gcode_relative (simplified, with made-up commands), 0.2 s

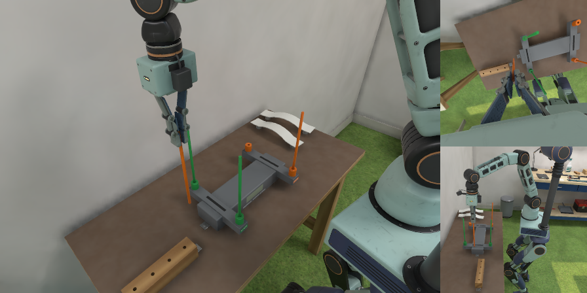R 403 331 348, 0 0 -100, 16 -99 0, 7. Base. Camera -63 535 704, 65 -44 -62, -58 -81 -4

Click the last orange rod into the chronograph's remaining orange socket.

G91 G1 X17.9 Y-42.5 Z-0.2 A0.0 B0.0 C0.0 S0.0
